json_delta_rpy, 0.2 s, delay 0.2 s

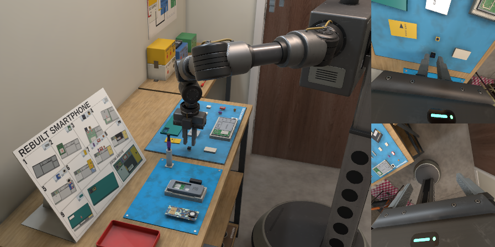R 375 -204 1234, 0 0 -100, 0 -100 0, 110. L 430 435 865, 0 0 -100, -97 -25 0, 20. Camera -197 1481 1644, 45 -74 -50, -85 -53 0

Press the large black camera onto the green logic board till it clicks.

{"left": {"position": {"x": 0.4, "y": 0.0, "z": -7.4}}}
